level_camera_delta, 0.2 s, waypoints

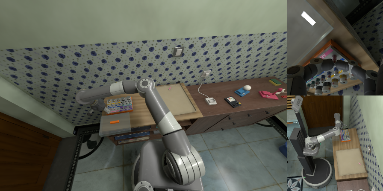R -327 739 436, 17 96 23, -80 0 60, 3, tips 0 -15 158, 30 116 164, 0 11 160, -30 119 162. Base. Camera 1652, 0 78 63, 100 0 0

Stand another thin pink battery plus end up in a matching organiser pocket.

R500505500490500507498t500501499i500504496m500497498r500501499 B500500500
